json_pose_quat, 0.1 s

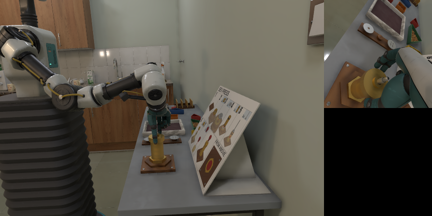R 547 -284 113, 0 -1 -100, 9 100 -1, 62, tips 15 8 124, 24 86 126, 6 85 125, -10 40 66, -21 39 59. Base. Camera 574 -1049 383, 0 98 -21, 100 -1 -5
{"arm": {"position": [0.547, -0.284, 0.113], "rotation": [0.001, -0.044, -0.999, 0.003], "gripper": 0.062, "thumb": [0.015, 0.008, 0.124], "index": [0.024, 0.086, 0.126], "middle": [0.006, 0.085, 0.125], "ring": [-0.010, 0.040, 0.066], "little": [-0.021, 0.039, 0.059]}, "base": [0.000, 0.000, 0.000]}

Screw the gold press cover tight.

{"arm": {"position": [0.546, -0.284, 0.114], "rotation": [0.001, -0.031, -1.000, 0.002], "index": [0.024, 0.086, 0.125], "ring": [-0.010, 0.040, 0.065]}}
